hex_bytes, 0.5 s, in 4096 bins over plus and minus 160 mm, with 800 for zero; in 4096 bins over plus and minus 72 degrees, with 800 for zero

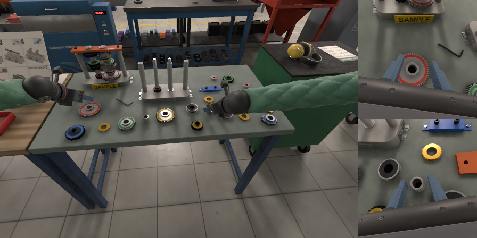R 150 545 600, -30 71 64, 91 -1 42, 44. L -425 489 611, 17 71 68, 97 0 -25, 55. Base. Head -6 45. Camera 576, 0 72 70, 100 0 0

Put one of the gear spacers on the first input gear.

7E77FA821800800800F728008008008008008007FE800800800800800
